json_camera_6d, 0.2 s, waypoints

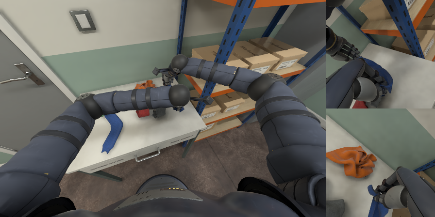R 17 -144 671, 0 61 79, -36 -74 57, 0, tips 14 40 125, 22 52 126, 2 50 125, -13 47 122, -28 49 109. L 82 -6 563, 1 59 80, -15 79 -59, 0, tips 14 -39 125, 22 -51 126, 4 -50 125, -13 -47 122, -28 -49 109. Base. Head -5 52. Camera 1407, 0 -62 -79
{"right": {"position": [0.017, -0.144, 0.671], "rotation": [-0.932, 0.285, -0.225, -0.363, -0.739, 0.567], "gripper": 0.000, "thumb": [0.014, 0.040, 0.125], "index": [0.022, 0.052, 0.126], "middle": [0.002, 0.050, 0.125], "ring": [-0.013, 0.047, 0.122], "little": [-0.028, 0.049, 0.109]}, "left": {"position": [0.082, -0.006, 0.563], "rotation": [0.988, 0.121, -0.097, -0.155, 0.795, -0.587], "gripper": 0.000, "thumb": [0.014, -0.039, 0.125], "index": [0.022, -0.051, 0.126], "middle": [0.004, -0.050, 0.125], "ring": [-0.013, -0.047, 0.122], "little": [-0.028, -0.049, 0.109]}, "base": [0.000, 0.000, 0.000], "head": [-0.088, 0.907]}

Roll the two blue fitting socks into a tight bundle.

{"right": {"position": [0.017, -0.144, 0.672], "rotation": [-0.932, 0.285, -0.225, -0.363, -0.739, 0.567], "gripper": 0.000, "thumb": [0.020, 0.080, 0.104], "index": [0.019, 0.029, 0.115], "middle": [0.005, 0.040, 0.120], "ring": [-0.013, 0.047, 0.122], "little": [-0.028, 0.049, 0.109]}, "left": {"position": [0.083, -0.006, 0.563], "rotation": [0.988, 0.122, -0.097, -0.155, 0.795, -0.587], "gripper": 0.000, "thumb": [0.021, -0.078, 0.104], "index": [0.018, -0.029, 0.115], "middle": [0.005, -0.039, 0.120], "ring": [-0.013, -0.047, 0.122], "little": [-0.028, -0.049, 0.109]}, "base": [0.000, 0.000, 0.020], "head": [-0.086, 0.907]}
